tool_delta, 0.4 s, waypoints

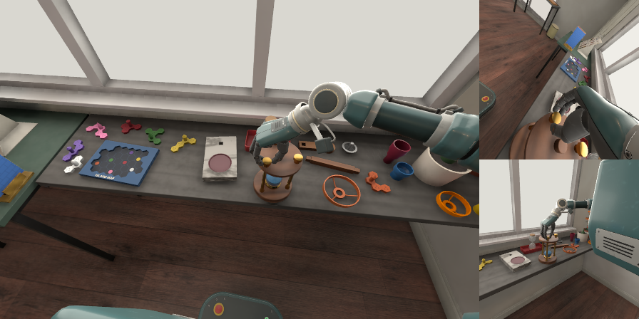R 75 452 339, -1 100 1, -100 -1 9, 21, tips 14 28 124, 24 64 126, 6 63 126, -10 40 66, -21 39 60. Base. Camera 652, 0 80 60, 100 0 0

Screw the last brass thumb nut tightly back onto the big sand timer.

R500498503501498583484t501511497i499494498m500495497r500500497l501500497 B500500500
